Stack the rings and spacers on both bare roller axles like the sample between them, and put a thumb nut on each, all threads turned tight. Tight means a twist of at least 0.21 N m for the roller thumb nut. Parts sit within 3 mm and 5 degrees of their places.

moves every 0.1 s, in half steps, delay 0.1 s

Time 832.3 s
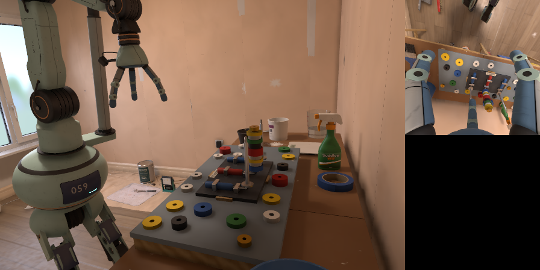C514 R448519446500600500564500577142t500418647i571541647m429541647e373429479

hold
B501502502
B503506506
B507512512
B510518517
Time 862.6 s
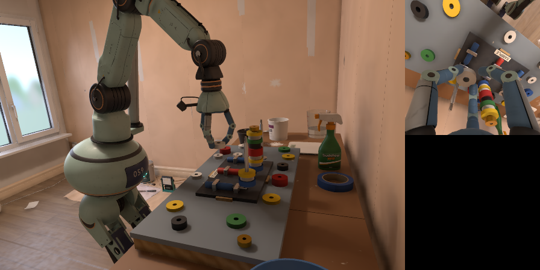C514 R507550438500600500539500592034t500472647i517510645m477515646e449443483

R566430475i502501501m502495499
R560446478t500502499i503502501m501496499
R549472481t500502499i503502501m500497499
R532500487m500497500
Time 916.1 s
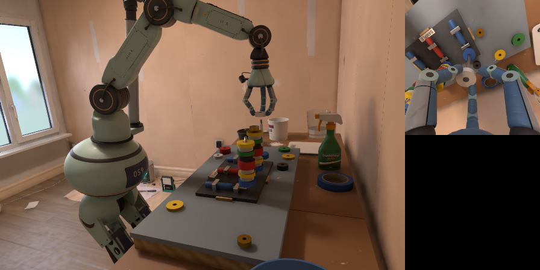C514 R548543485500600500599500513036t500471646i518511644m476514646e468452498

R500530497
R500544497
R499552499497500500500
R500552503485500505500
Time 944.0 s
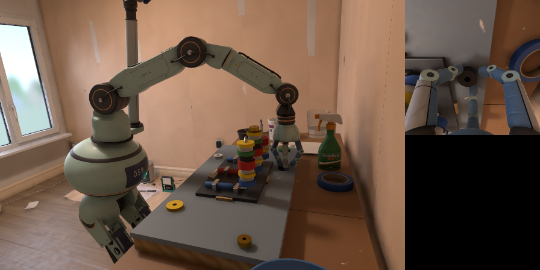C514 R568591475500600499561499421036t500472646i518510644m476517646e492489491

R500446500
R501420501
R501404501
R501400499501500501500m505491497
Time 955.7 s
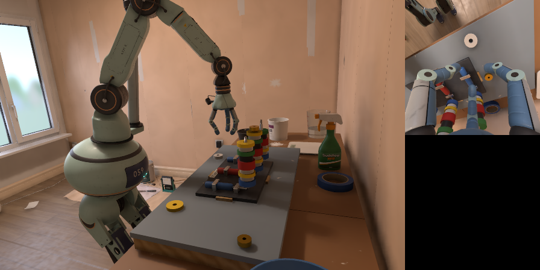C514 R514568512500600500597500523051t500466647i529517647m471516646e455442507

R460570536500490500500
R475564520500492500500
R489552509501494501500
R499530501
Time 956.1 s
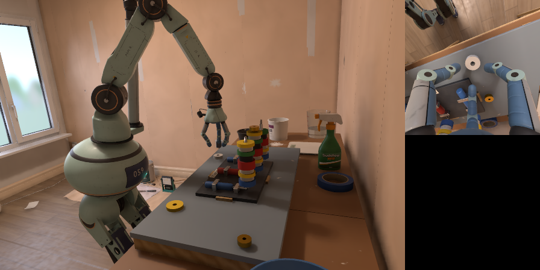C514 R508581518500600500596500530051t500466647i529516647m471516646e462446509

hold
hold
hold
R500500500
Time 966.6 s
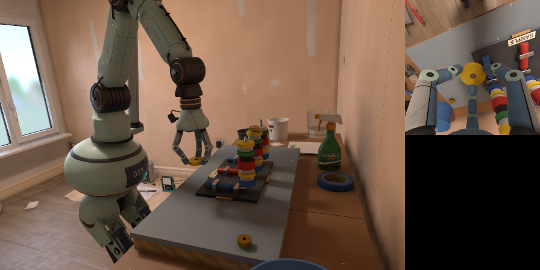C514 R492562437500600499595501530043t500471646i526515646m474515646e446442483

R576454562
R575454561
R576456560
R577454561
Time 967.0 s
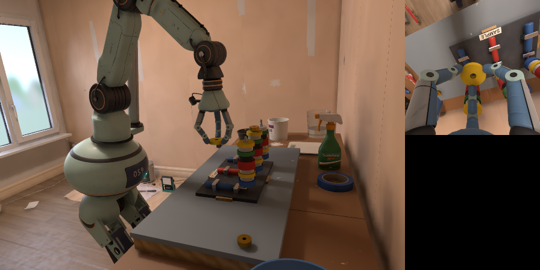C514 R509552451500600499596500530043t500471646i526515646m474515646e448441489

R575454561
R575454561
R575456561
R576454562
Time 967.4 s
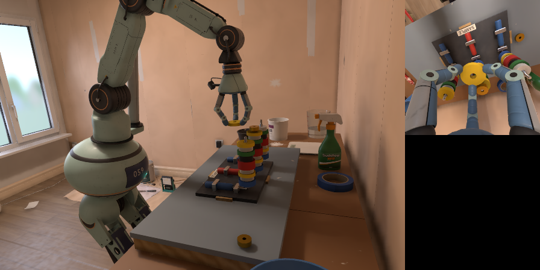C514 R523543463500600499596501530043t500471646i526515646m474515646e452442492

R576456562
R573460560
R567470554
R550506540
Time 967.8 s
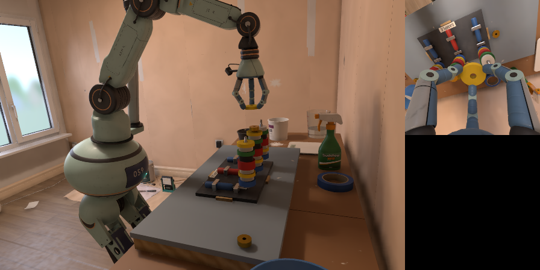C514 R539533476500600499596500530043t500471646i526515646m474515646e459446495

R527544524
R513558510
R503548503
R500528500
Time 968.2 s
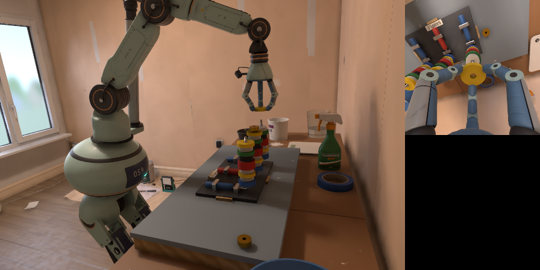C514 R547541482500600500596500530043t500471646i526515646m474515646e467451497

R499510499
hold
hold
R499512499
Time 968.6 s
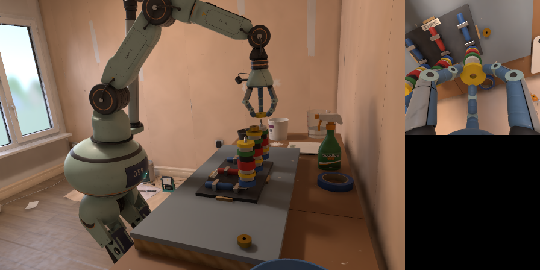C514 R547543482500600500596500530043t500471646i526515646m474515646e467452496

R497528500
R497540500
R500540500
R500526500
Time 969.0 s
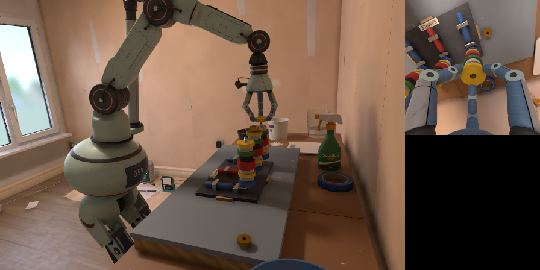C514 R546550482500600500596500530043t500471646i526515646m474515646e469453496

R500510500t500504498i494496498m506497498
R500504500t500501500i498499500m502499500
R500504500t500499500i501501500m499500500
Rt500497500i503502500m497502500
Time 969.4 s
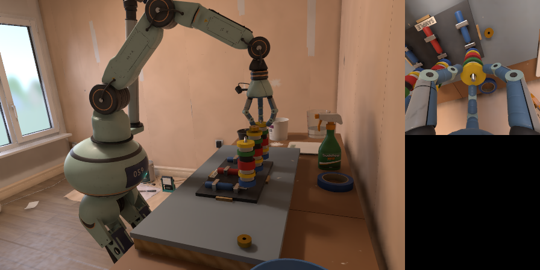C514 R547552482500600500595500530044t500470646i527515647m474515647e469454496

Rt500495500i504502500m496503500
Rt500493500i505503500m495503500
Rt500495500
Ri502501500
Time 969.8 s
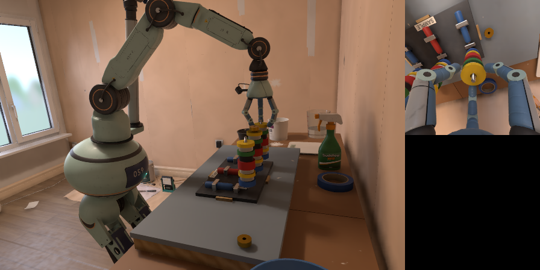C514 R547552482500600500595500530054t500465646i530518647m470518647e469454496

R500490500500490500500
R500474500500476500500t500502500i498499500m502499500
R500454500500458500500t500504500i496497500m504497500
R500434500500442500500t500504500m504497500
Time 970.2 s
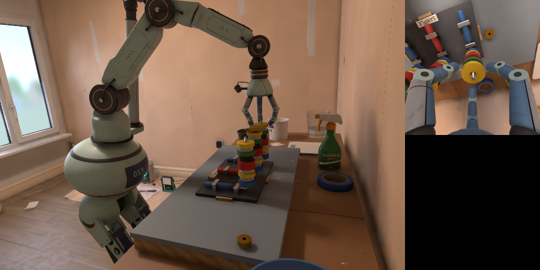C514 R547549482500600500591500541056t500464646i531518647m469518647e468452496

R500424500500432500500t500504500i496498500m504497500
R500422500500428500500t500504500i496498500m503498500
R500436506500428500500i496498499m505498499
R499456516500428500500t500501500i499500500m501500500
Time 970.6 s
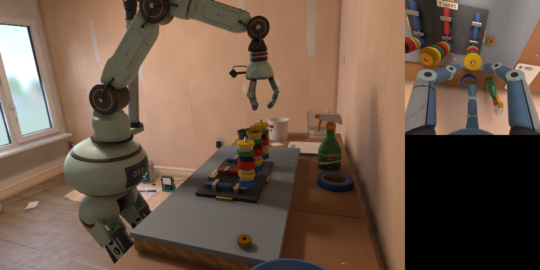C514 R546532482501600500559500581045t500469646i526515646m474515647e464449497

R496492530500428500500t500502499i497499499m503499499
R494526544500430500500t500501500i500500501m499500500
R494546552500430500500
R492554554500428500500
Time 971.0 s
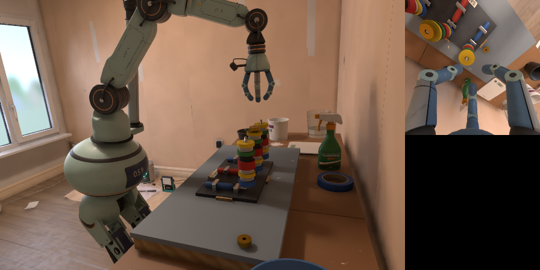C514 R546532488500600500516500599041t500471646i525514646m476514646e463448499

R491556555500430500500
R492556554500432500500
R494564544500442500500
R495576531500460500500
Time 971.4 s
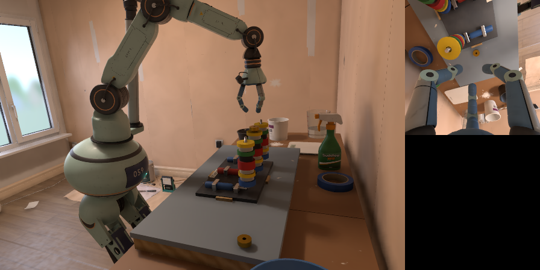C514 R544545501500600500459500591043t500471646i525515647m475514646e466449504

R497588517501480499500
R499594507501494499500
R500600500
R499600499500500500500
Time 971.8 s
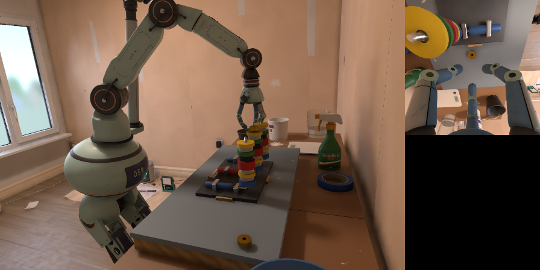C514 R544565504500600500446500584043t500471646i525515647m474514646e473456504

R499584499
R500560500
R500532500
hold
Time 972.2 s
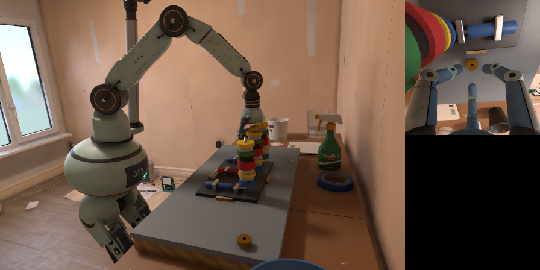C514 R544581504500600500446500584043t500471646i525515647m474514646e479462504

hold
hold
hold
R500524500
R500546500
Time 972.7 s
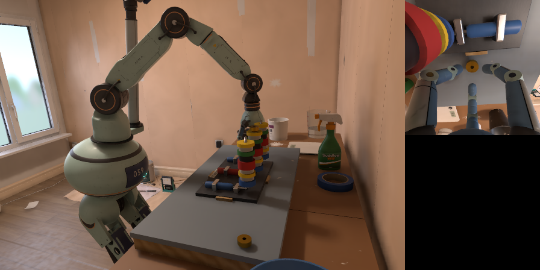C514 R544582504500600500446500584043t500471646i525515647m474514646e480463504

R500548500
R501532501t500504500i495497499m504498500
R500518500
R500508500t500504500i495497499
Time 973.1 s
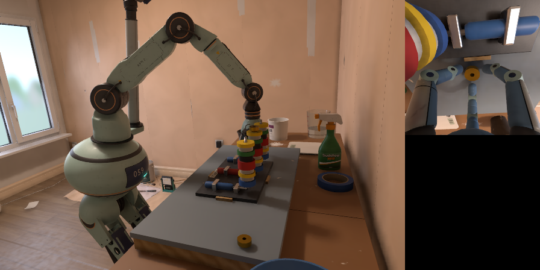C514 R544591504500600500446500584041t500472646i524514647m475514646e483467504

Rt500504500i496498500m504498500
Rt500504500i496498500
Rt500504500i497498500m504498500
Rt500504500i499499500m504498500
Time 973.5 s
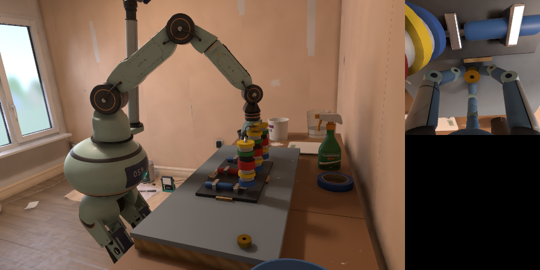C514 R544592504500600500446500584029t500477646i519511647m480511646e483468504

R500496500t500501500m501500500
R500482500t500504498i493496497m505497497
R500462500t500508496i488493494m510493494
R500434500t500511495i486491492m513492493
